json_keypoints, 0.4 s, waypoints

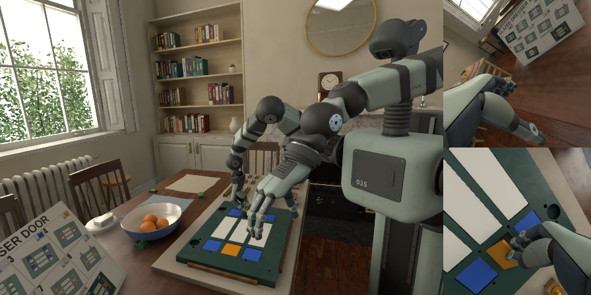R 338 -372 73, -48 51 -72, 44 -56 -70, 0, tips 13 34 104, 20 47 106, 5 46 105, -9 36 47. L 554 71 303, 0 0 -100, -100 0 0, 81, tips 13 10 103, 18 -89 104, 3 -89 105, -11 -90 102. Base. Camera 802 386 539, -42 -88 -23, -90 44 -6
{"right": {"points": [395.7, -432.4, 158.7, 333.7, -365.9, 79.7, 342.6, -377.2, 65.8], "thumb": [12.9, 34.0, 104.3], "index": [20.2, 46.6, 105.8], "middle": [5.1, 46.4, 105.2], "ring": [-9.1, 35.8, 47.3]}, "left": {"points": [554.2, 71.4, 423.0, 503.5, 71.4, 303.2, 604.1, 71.5, 302.9], "thumb": [12.6, 10.3, 103.3], "index": [17.8, -89.0, 104.3], "middle": [3.4, -89.5, 105.3], "ring": [-10.6, -90.1, 102.1]}, "base": [0.0, 0.0, 0.000]}

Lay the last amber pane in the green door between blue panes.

{"right": {"points": [389.5, -436.8, 156.1, 329.7, -367.0, 78.0, 340.4, -379.5, 62.1], "thumb": [12.8, 32.9, 103.7], "index": [20.3, 48.3, 105.1], "middle": [5.3, 48.4, 104.5], "ring": [-9.1, 35.9, 47.3]}, "left": {"points": [553.8, 70.9, 423.2, 503.3, 70.9, 303.3, 603.9, 70.9, 303.1]}, "base": [-0.1, 0.0, 0.000]}
